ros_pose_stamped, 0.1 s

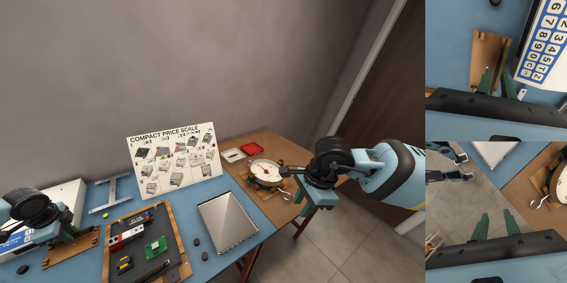R 388 -265 185, 0 1 -100, 100 1 0, 33. L 345 521 43, 5 3 -100, 86 51 6, 22. Base. Camera 117 3 602, 84 3 -55, 3 -100 0
right_pose: {position: {x: 0.3882, y: -0.2650, z: 0.1852}, orientation: {x: -0.703, y: -0.711, z: -0.004, w: 0.001}}
right_gripper: {position: 0.0333}
left_pose: {position: {x: 0.3454, y: 0.5209, z: 0.0431}, orientation: {x: 0.494, y: 0.869, z: 0.026, w: 0.016}}
left_gripper: {position: 0.0219}
base: {forward: 0.0000, left: 0.0000, turn_left: 0.000}

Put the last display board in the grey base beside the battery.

right_pose: {position: {x: 0.3885, y: -0.2649, z: 0.1850}, orientation: {x: -0.703, y: -0.711, z: -0.004, w: 0.001}}
right_gripper: {position: 0.0328}
left_pose: {position: {x: 0.3455, y: 0.5209, z: 0.0433}, orientation: {x: 0.494, y: 0.869, z: 0.026, w: 0.016}}
left_gripper: {position: 0.0000}
base: {forward: -0.0001, left: 0.0000, turn_left: 0.000}
